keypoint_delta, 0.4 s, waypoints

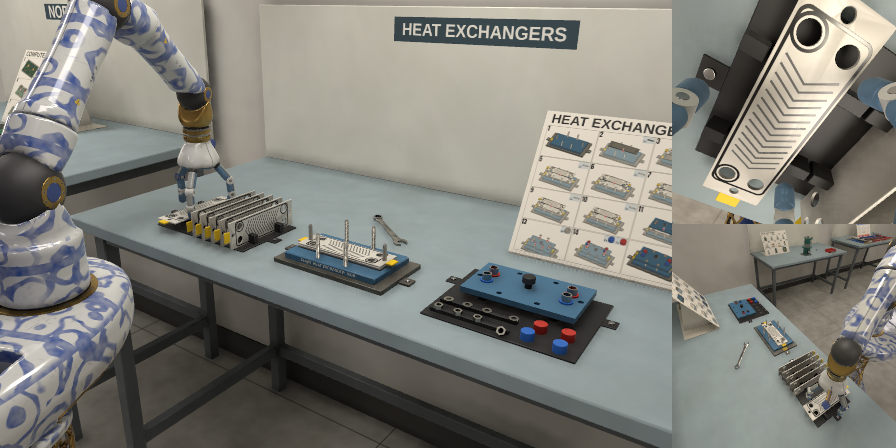R -312 455 1346, -2 100 2, 80 3 -60, 114, tips 0 -65 147, 56 32 147, -56 33 147. Base. Camera 496, 0 35 94, 100 1 0

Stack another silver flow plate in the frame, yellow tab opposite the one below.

R501511499494498504502501499t500500500i501500500m499500500 B500500500
